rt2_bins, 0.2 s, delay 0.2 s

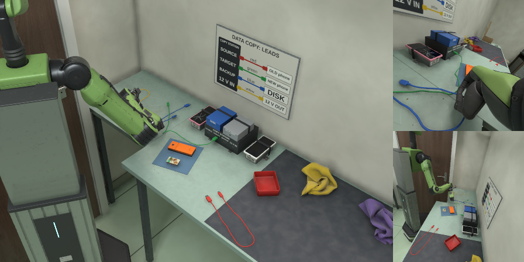R 270 -466 40, 16 -23 -96, -72 -70 5, 0, tips 17 41 105, 19 49 107, 7 45 63, -10 43 55. Base. Camera -1226 -241 1305, 74 -20 -65, -26 -97 1

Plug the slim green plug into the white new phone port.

0 96 145 121 136 137 134 255 128 128 128 128 128 128 128 128 128 128 128 128 128 128 128
